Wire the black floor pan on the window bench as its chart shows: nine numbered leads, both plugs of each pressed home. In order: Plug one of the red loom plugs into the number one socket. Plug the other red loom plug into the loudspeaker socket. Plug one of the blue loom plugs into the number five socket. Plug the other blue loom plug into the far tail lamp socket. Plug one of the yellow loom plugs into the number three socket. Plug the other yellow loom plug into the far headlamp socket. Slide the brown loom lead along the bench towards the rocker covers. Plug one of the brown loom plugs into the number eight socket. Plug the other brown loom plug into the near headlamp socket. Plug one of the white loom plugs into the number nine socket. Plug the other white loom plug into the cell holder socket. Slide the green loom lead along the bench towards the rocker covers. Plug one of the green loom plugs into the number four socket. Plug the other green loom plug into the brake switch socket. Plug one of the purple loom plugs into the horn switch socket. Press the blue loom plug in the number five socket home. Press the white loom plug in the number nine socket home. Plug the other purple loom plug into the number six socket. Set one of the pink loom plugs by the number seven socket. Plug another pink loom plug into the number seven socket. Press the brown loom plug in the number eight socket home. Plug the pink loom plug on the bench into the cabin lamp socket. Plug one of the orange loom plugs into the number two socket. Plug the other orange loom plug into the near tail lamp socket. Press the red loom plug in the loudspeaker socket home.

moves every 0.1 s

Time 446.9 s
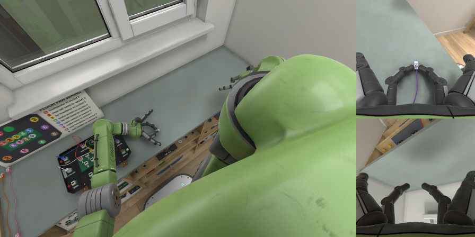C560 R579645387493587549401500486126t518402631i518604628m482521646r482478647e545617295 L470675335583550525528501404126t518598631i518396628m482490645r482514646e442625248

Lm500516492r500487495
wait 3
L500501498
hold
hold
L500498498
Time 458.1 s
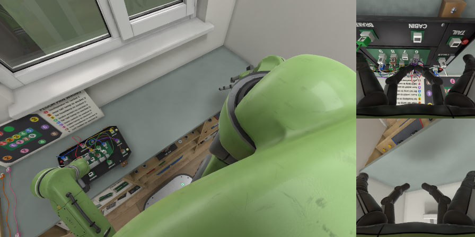C560 R579645387493587549401500486126t518402631i518604628m482521646r482478647e545617296 L394666285472589537419500441126t518598631i518396628m482490647r482505646e460637207

Lr500495495
L499501499
hold
L498500498
L498500498
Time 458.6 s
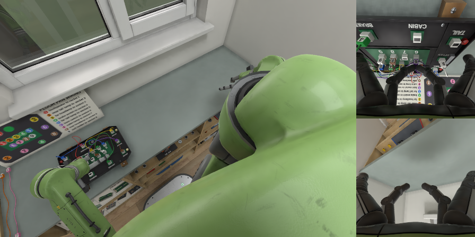C560 R579645387493587549401500486126t518402631i518604628m482521646r482478647e545617295 L394667285473589537419500441126t518598631i518396628m482493645r482509645e460637207

hold
Lm500501500r500496500
Lm500502501r500494500
Lm500503501r500492500
Lm500505500r500492500
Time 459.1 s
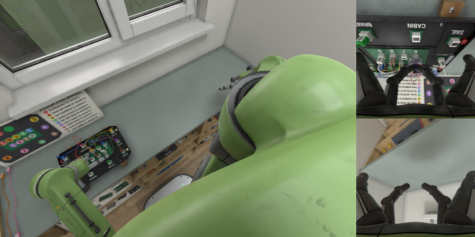C560 R579645387493587549401500486126t518402631i518604628m482521646r482478647e545617296 L394666285472589537419500441126t518598631i518396628m482492647r482507647e460637208

Lm500507499r500491499
Lm500509496r500491497
hold
hold
hold
L500502500500500500500m500504496r500503498
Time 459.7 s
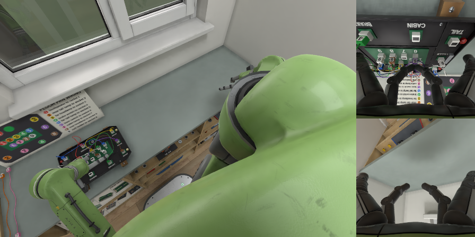C560 R579645387493587549401500486126t518402631i518604628m482521646r482478647e545617296 L394666285472589537420500441126t518598631i518396628m482491648r482506647e460637208

L500504500r500507499
L500506500r500508499
L500507499m500505496r500505498
L500508498m500505498r500500499
L500509498m500503500r500494499
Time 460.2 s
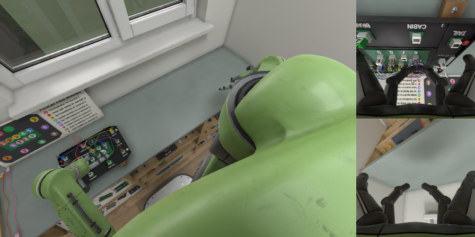C560 R579645387493587549401500486126t518402631i518604628m482521646r482478647e544617296 L393668285472588538420499441126t518598631i518396628m482496643r482513645e460637207

L500508499
L500508499m500497503r500492501
Lm500497503r500492501
Lm500498503r500492501
L501509499m500498503r500492501
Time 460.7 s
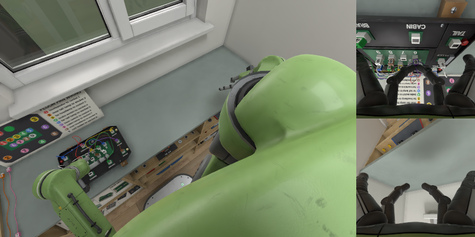C560 R579645388492587549401500486126t518402631i518604628m482521646r482478647e544617296 L393668285471588538420499440126t518598631i518396628m482492646r482509647e460637207

Lr500491499
Lm500502500r500490498
hold
L501507500
L501505500
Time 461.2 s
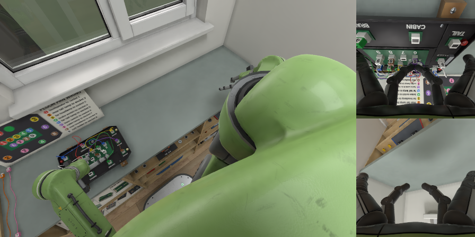C560 R579645388493587549401500486126t518402631i518604628m482521646r482478647e544617296 L393668285471588538420499440126t518598631i518396628m482491648r482506647e460637207

L500502500
L500500500
L499499499m500505497r500501498
Lm500506496r500505499
L498500498r500508499
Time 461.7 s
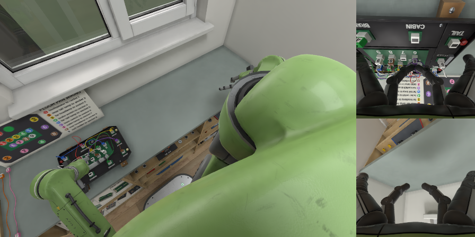C560 R579645387493587549401500486126t518402631i518604628m482521646r482478647e545617295 L393667284472589537419500441126t518598631i518396628m482491647r482508646e460637207

L498501498m500507495r500502498
L500501499m500509494r500498499
L501501500m500511494r500496499
L502500500m500512495r500496500
Lm500511497r500494500
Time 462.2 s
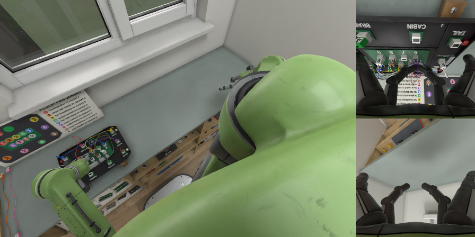C560 R579645387493587549401500486126t518402631i518604628m482521646r482478647e545617295 L394667285472589537419500441126t518598631i518396628m482495644r482511646e460637207

L501500499m500509499r500490499
Lm500508499r500489497
Lm500507499r500486495
Lm500506498r500484492
Lm500505497
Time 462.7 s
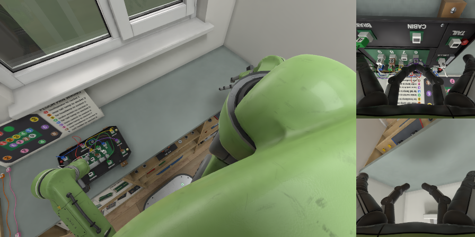C560 R579645387493587549401500486126t518402631i518604628m482521646r482478647e545617296 L394667285472588537419500441126t518598631i518396628m482494647r482508647e460637207

hold
hold
hold
L500503500
L500504500
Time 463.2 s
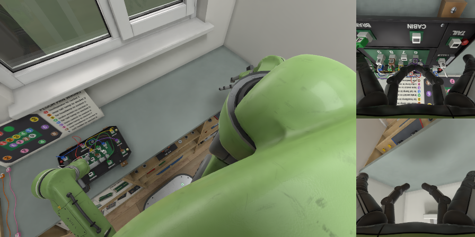C560 R579645387493587549401500486126t518402631i518604628m482521646r482478647e545617296 L394667285472588537420499441126t518598631i518396628m482492647r482507646e460637207

L500506499
L500509499m500504497r500499498
L501510499m500506495
L501511499m500508495r500498498
Lm500509495r500495498
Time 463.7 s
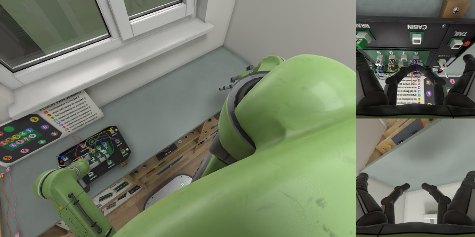C560 R579645387492587549401500486126t518402631i518604628m482521646r482478647e544617296 L393668285471588538420500440126t518598631i518396628m482493644r482509645e460637207

Lm500510497r500493499
Lm500510498r500492500
hold
hold
hold
L500509499
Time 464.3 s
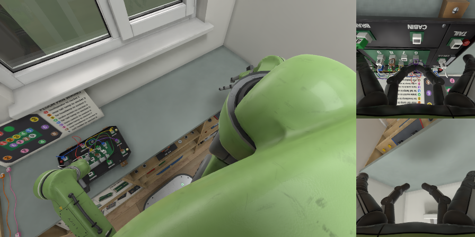C560 R579645387492587549401500486126t518402631i518604628m482521646r482478647e544617296 L393668285471587539420499441126t518598631i518396628m482493646r482509646e460637207

L499506499
L499503499
L499499499
L500499499m500501499r500497498
Lm500502498r500496497
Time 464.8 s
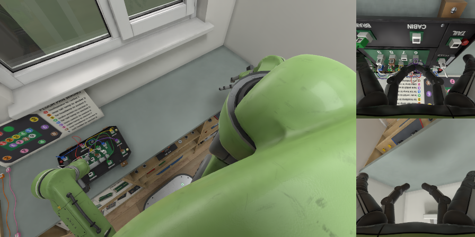C560 R579645387493587549401500486126t518402631i518604628m482521646r482478647e545617295 L394667285472588537420500441126t518598631i518396628m482493646r482508647e460637207

L500500499500500500500m500503497r500495496
Lm500504496r500493495
Lm500506496r500491495
Lm500493498r500506498
Lm500492498r500508498
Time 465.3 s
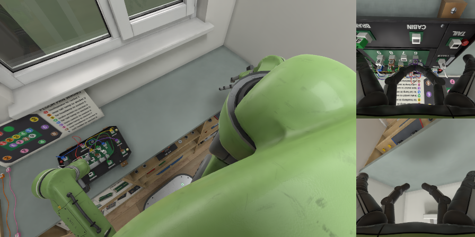C560 R579645387493587549401500486126t518402631i518604628m482521646r482478647e545617295 L394668285472589537420499441126t518598631i518396628m482490644r482509644e460637207

hold
Lm500488502r500512502
Lm500492503r500509503
Lm500495503r500506503
hold
Lr500500501
hold
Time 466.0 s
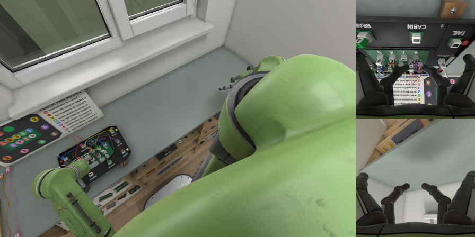C560 R579645387493587549401500486126t518402631i518604628m482521646r482478647e545617295 L394667285472588537420499441126t518598631i518396628m482478646r482522647e460637207

hold
L501496497
L503491495
L504482493
L505472493
L503460495
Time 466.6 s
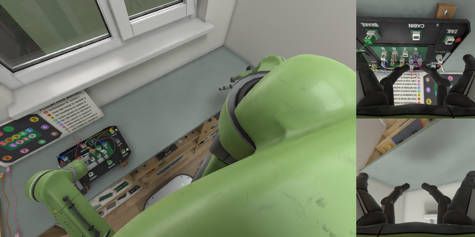C560 R579645387493587549401500486126t518402631i518604628m482521646r482478647e545617295 L395660282472588537420499441126t518598631i518396628m482478646r482522647e461635207

L501453498e487492514
L500458499e486493516
L499469500
L499483500
hold
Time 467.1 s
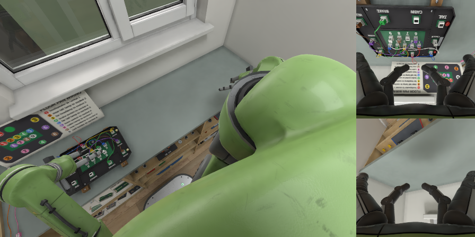C560 R579646387493587549401500486126t518402631i518604628m482521646r482478647e545617295 L396643282472588537420499441126t518598631i518396628m482478646r482522647e456633212

hold
hold
R500498499
R500494499e500499501 L500495499e500495500
R500486499e500491501 L500487499e500488500
R500478499e500482501 L500478499e499481501
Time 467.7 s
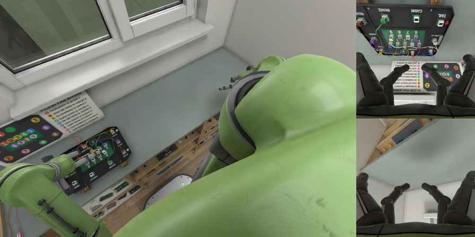C560 R579645387493587549401500486126t518402631i518604628m482521646r482478647e545617296 L396642282472588537419499441126t518598631i518396628m482478646r482522647e455632212

R500473499e500477501 L500473499e499477501
R500473499e500476500 L500474498e499476501
R499476499e500477500 L500477499e500477500
R499483499e499480498 L499482499e502479498
R500490499e499487498 L499490499e502486497
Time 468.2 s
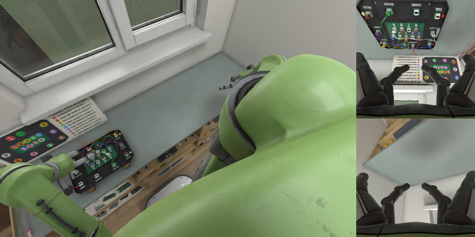C560 R579644387493587549401500486126t518402631i518604628m482521646r482478647e545617296 L396642282472588537419499441126t518598631i518396628m482478646r482522647e455632213

hold
hold
hold
hold
hold
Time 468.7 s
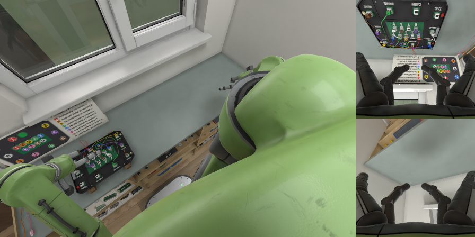C560 R579645387493587549401500486126t518402631i518604628m482521646r482478647e545618296 L396643282472588537420499441126t518598631i518396628m482478646r482522647e455632212

B500507500
B500521500
B499537500
L495501495 B499548501
B499553501
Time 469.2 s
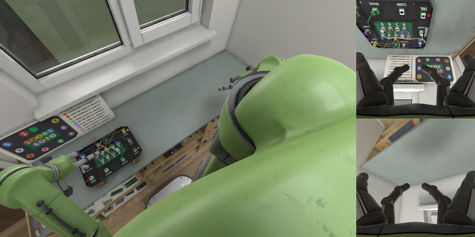C561 R578645387492587549401500485126t518402631i518604628m482521646r482478647e546618296 L395643281472588537420499441126t518598631i518396628m482478646r482522647e457632213

B499551501
B499540500
B499522500
hold
hold
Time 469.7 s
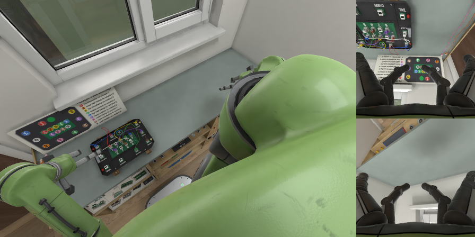C560 R580645388493587549401500486126t518402631i518604628m482521646r482478647e547618297 L397643283472588537419500441126t518598631i518396628m482478646r482522647e457632214

hold
hold
hold
hold
hold
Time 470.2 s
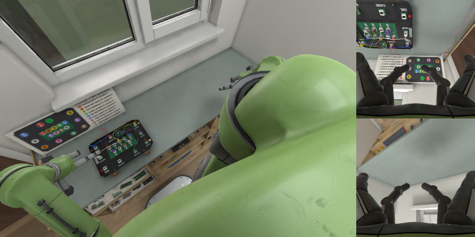C560 R579645387493587549401500486126t518402631i518604628m482521646r482478647e546618296 L396643282472588537420500441126t518598631i518396628m482478646r482522647e456632213

hold
R502501500500500500500
hold
R500499499 Lt500498503m500505500r500495500
Lt500500501
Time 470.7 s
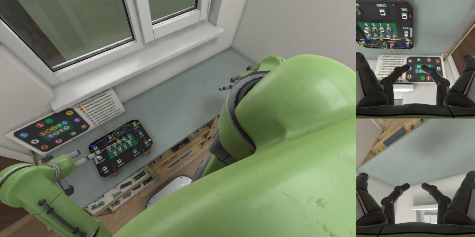C560 R579645387493587549401500486126t518402631i518604628m482521646r482478647e545618295 L396643282472588537420499441126t518598632i518396628m482480646r482520647e455632212

hold
Lt500501498
Lt500502498r500499500
hold
Lt500500501
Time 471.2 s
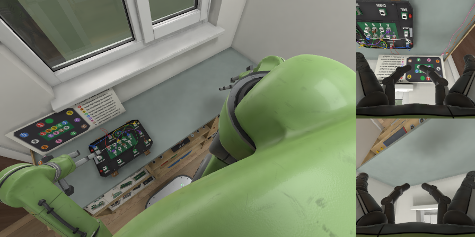C560 R579645387493587549401500486126t518402631i518604628m482521646r482478647e545618295 L396643282472588537420499441126t518600630i518396628m482483646r482517647e455632212

Lt500499500
hold
Lt500500499
Lt500500501
Lt500500501
hold
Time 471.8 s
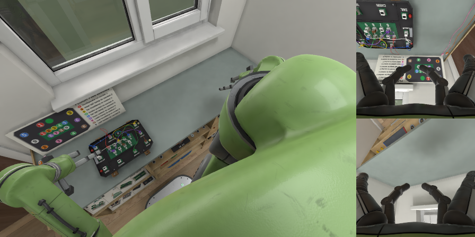C560 R579645387493587549401500486126t518402631i518604628m482521646r482478647e545618296 L396643282472588537420499441126t518599631i518396628m482483646r482516647e455632212

Lt500500499
Lt500502499
Lt500501499
L499499498t500499500
Lt500499500
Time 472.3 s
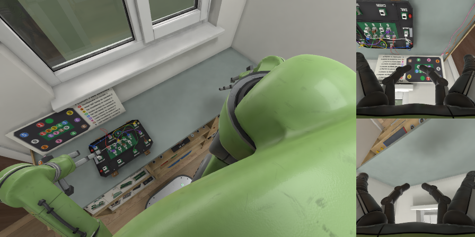C560 R579645387493587549401500486126t518402631i518604628m482521646r482478647e545618296 L396643282472588537420499441126t518599631i518396628m482483646r482516647e455632212

Lt500499500
hold
hold
L494502500497500499500
L486506500494499498500
L475511501488498495500
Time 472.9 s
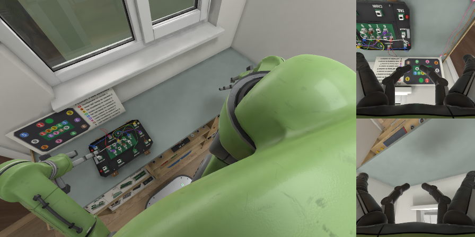C560 R579645387493587549401500486126t518402631i518604628m482521646r482478647e545618296 L392645282474591532420498440126t518598631i518396628m482483646r482516647e453631215

L466515500483498493500
L458518498479498491500
L455521494476498490500
L457522488474499489500
L463522482474500488500
